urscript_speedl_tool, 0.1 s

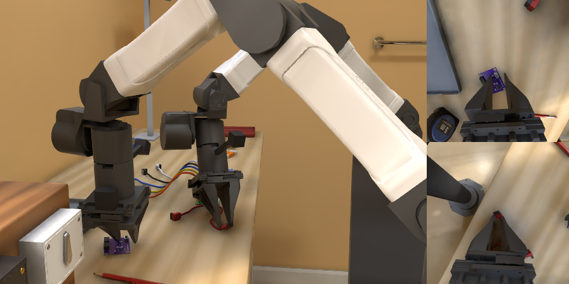R 21 306 764, 9 89 -44, -96 -3 -26, 17. L -141 307 706, 0 100 6, 99 1 -11, 26. Camera 322, 0 21 98, 100 0 0

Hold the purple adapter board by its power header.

speedl(in_tool([0.002, -0.002, -0.005, 0.00, 0.00, 0.00]), a=5) # right
rq_move(149) # right
speedl(in_tool([0.009, -0.015, -0.003, 0.00, 0.03, -0.01]), a=5) # left
rq_move(244) # left
